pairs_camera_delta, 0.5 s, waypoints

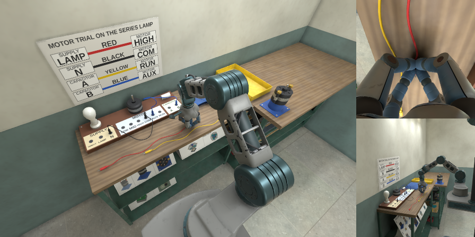R 66 30 954, 11 62 78, 22 -78 58, 4, tips 0 -10 156, 11 0 155, 0 13 157, -13 0 157. Base. Camera 749, 0 -67 -74

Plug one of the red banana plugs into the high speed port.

position x=-4 y=-11 z=-13 rotation rx=-1.1 ry=-7.4 rz=-9.0 grip=-4 thumb thumb_x=+0 thumb_y=+10 thumb_z=-6 index index_x=-18 index_y=+0 index_z=-10 middle middle_x=+0 middle_y=-22 middle_z=-13 ring ring_x=+21 ring_y=+0 ring_z=-13 | base forward=+0 left=+0 turn_left=+0.0
